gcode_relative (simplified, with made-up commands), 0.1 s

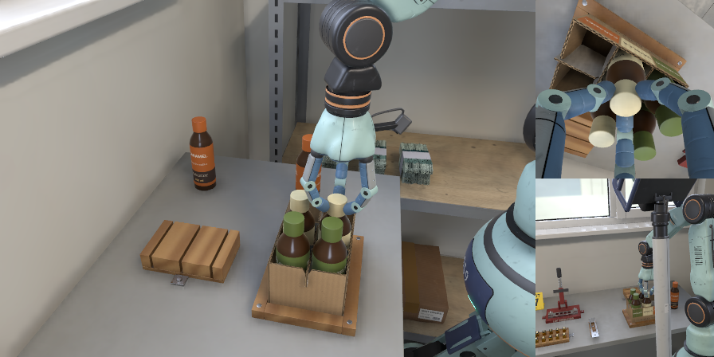R 319 88 1014, 0 0 -100, 8 100 0, 24, tips 0 -19 146, 17 10 146, -18 10 146. Base. Camera 336 640 1399, 14 -83 -54, -99 -16 -1

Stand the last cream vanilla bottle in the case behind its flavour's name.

G91 G1 X0.1 Y0.0 Z-1.5 A0.0 B0.0 C0.0 S9.0
M100 (thumb) 0.0 -4.2 3.4
M100 (index) 4.9 3.6 4.8
M100 (middle) -4.2 3.6 5.0
